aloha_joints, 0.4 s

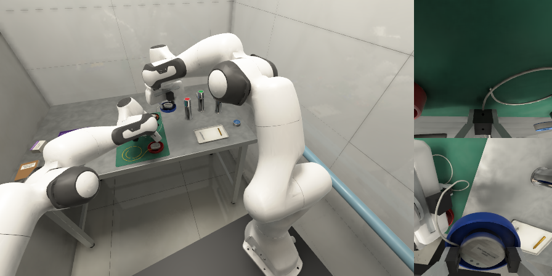R joints -3 33 18 84 -11 65 -176, 755 -232 196, 0 0 -100, 21 -98 0, 50. L joints 25 75 18 42 -5 46 -50, 763 -132 21, 15 -36 -92, 98 19 8, 0. Camera -89 -38 719, 66 -33 -67, -45 -89 0
[0.441, 1.314, 0.322, 0.725, -0.082, 0.804, -0.871, 0.00, -0.061, 0.577, 0.314, 1.464, -0.191, 1.129, -3.064, 0.63]

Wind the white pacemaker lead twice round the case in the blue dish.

[0.440, 1.313, 0.322, 0.727, -0.082, 0.802, -0.871, 0.00, -0.061, 0.576, 0.314, 1.463, -0.191, 1.131, -3.064, 0.47]
